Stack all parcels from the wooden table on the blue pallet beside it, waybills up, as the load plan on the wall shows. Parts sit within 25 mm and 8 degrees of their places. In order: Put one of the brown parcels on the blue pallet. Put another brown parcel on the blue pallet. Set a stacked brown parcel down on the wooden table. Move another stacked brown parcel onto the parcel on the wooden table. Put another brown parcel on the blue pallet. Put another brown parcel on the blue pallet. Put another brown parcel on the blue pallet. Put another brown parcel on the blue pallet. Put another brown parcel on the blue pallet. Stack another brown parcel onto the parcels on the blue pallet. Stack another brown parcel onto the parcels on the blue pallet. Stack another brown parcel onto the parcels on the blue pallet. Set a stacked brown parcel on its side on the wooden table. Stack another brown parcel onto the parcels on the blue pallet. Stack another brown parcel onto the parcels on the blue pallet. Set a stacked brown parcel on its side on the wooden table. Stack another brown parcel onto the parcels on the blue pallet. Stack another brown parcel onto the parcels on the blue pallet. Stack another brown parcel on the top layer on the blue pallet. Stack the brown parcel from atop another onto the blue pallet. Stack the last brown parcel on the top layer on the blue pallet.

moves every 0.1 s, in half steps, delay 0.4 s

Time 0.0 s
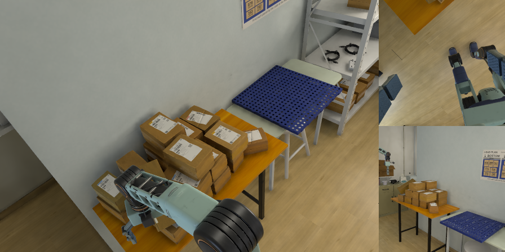C543 R435723364500600500594500533138e496621309

hold
R500494500
R500480500e500482500
R500464500e500464500
R500458500e500458500
R500458500e500460500
R500468500e499460504
R500484500
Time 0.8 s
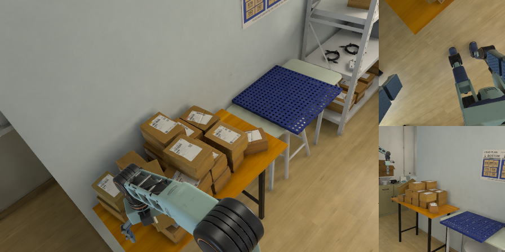C543 R435720364500600500594500533138e496620308

hold
hold
hold
hold
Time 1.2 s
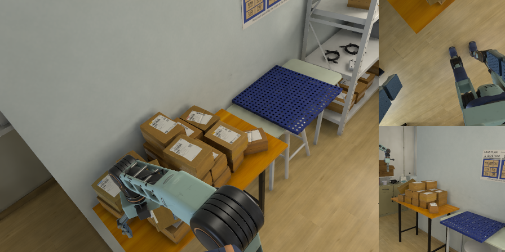C543 R435712364500600500594500533138e496611309

hold
R500500500 B500499500
B501498501
B502496501
B503495501
B503493502
